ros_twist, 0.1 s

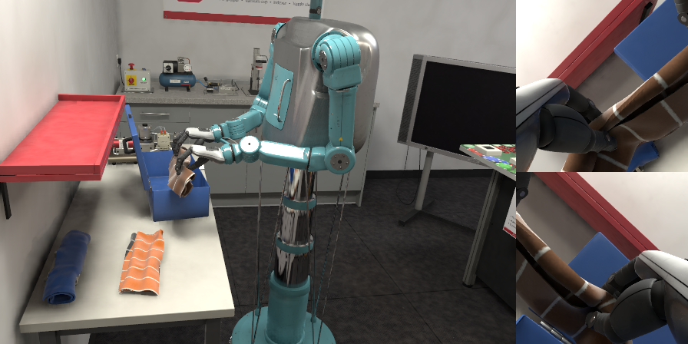R 435 -76 227, 64 4 -76, 76 5 65, 1, tips 16 40 123, 21 56 125, 4 57 125. L 437 92 226, 64 -4 -77, -77 5 -64, 0, tips 16 -47 125, 21 -62 126, 5 -61 126. Base. Camera 572 1410 768, -26 -89 -37, -97 25 6

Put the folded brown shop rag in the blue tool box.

right_twist: {linear: {x: 0.000, y: 0.000, z: 0.000}, angular: {x: 0.00, y: 0.00, z: 0.00}}
right_gripper: {position: 0.000}
right_thumb: {thumb_x: 0.000, thumb_y: 0.000, thumb_z: 0.000}
right_index: {index_x: 0.000, index_y: 0.000, index_z: 0.000}
right_middle: {middle_x: 0.000, middle_y: 0.000, middle_z: 0.000}
left_twist: {linear: {x: 0.000, y: 0.000, z: 0.000}, angular: {x: 0.00, y: 0.00, z: 0.00}}
left_gripper: {position: 0.000}
left_thumb: {thumb_x: 0.000, thumb_y: 0.000, thumb_z: 0.000}
left_index: {index_x: 0.000, index_y: 0.000, index_z: 0.000}
left_middle: {middle_x: 0.000, middle_y: 0.000, middle_z: 0.000}
cmd_vel: {linear: {x: 0.029, y: -0.306}, angular: {z: 0.08}}
